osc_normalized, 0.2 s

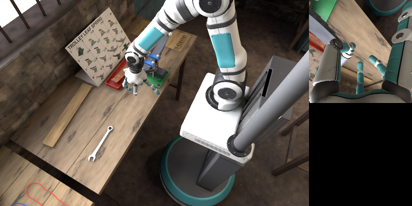R 473 41 1042, 6 -1 -100, 20 98 0, 50, tips 0 -34 146, 113 -37 129, 19 27 147, -19 27 147, -113 -36 129. Base. Camera 94 580 1923, 24 -47 -85, -89 -45 0

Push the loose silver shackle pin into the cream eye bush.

[-0.054, -0.001, 0.039, 0.000, 0.000, 0.000, 0.36, 0.000, 0.000, 0.000, 0.000, 0.000, 0.000, 0.000, 0.000, 0.000, 0.000, 0.000, 0.000, 0.000, 0.000, 0.000, 0.000, 0.000, 0.000]
